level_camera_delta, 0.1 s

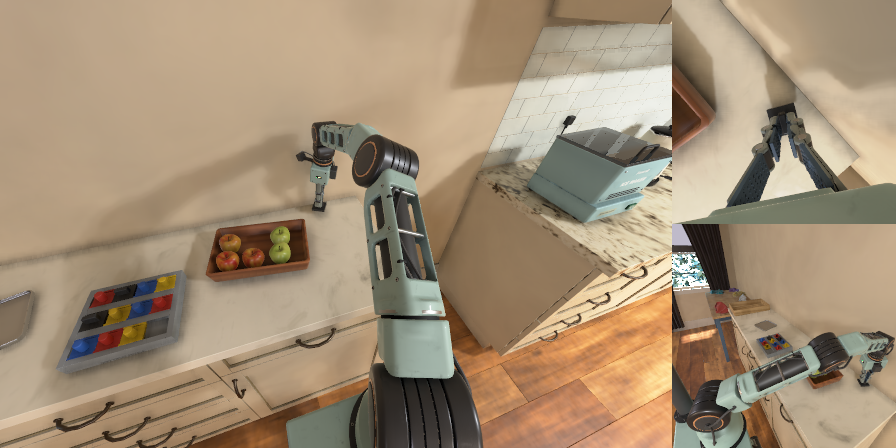R -64 579 756, -11 98 13, 18 -11 98, 11. Base. Camera 638, 0 68 73, 100 0 0

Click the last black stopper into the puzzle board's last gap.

R478458473499496500489 B500500500
